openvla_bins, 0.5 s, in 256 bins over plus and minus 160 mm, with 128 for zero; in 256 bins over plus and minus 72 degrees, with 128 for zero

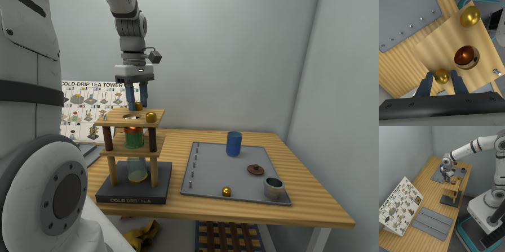R -160 -65 597, -2 93 36, -53 30 -80, 39. Base. Camera 414, 2 -93 -37

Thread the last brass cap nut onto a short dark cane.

141 109 115 128 122 126 91 128 128 128
